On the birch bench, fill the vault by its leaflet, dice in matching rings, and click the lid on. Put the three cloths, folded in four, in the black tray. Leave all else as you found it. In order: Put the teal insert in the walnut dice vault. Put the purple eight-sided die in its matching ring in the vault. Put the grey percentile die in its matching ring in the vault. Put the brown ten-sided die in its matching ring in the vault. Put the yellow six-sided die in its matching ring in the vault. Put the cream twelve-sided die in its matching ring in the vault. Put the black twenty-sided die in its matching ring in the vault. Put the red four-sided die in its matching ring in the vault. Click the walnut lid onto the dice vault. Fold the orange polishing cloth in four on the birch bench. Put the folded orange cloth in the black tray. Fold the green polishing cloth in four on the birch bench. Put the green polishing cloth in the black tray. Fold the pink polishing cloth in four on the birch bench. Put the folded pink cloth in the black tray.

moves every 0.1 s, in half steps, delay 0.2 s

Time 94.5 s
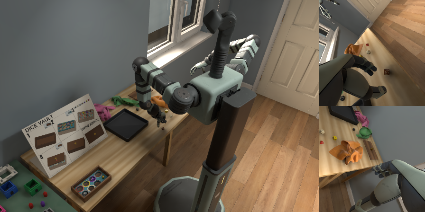C538 R593746664500600500400500508080t513490603i518589604m503590605r489590602e656657621 L525779561500600500450500414036t513485605i520436605m506436605r492466555e490667544

L519536521
L508522508
hold
hold
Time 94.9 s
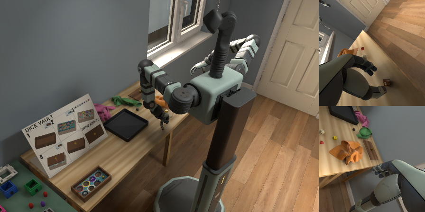C538 R593746664500600500400500508080t513490603i518589604m503590605r489590602e656657621 L531787568500600500445500417036t513485605i520436605m506436605r492466555e496673550

hold
L500498498
hold
L498498496
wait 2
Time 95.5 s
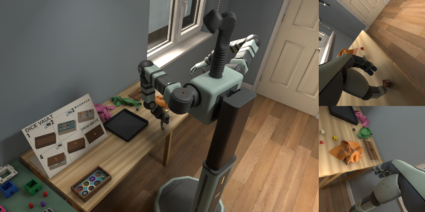C538 R593746664500600500400500508080t513490603i518589604m503590605r489590602e656657621 L531787568500600500445500416036t513485605i520436605m506436605r492466555e497674551

hold
L500502498500502500500
L498506496
L498508496500504500500
L496508496
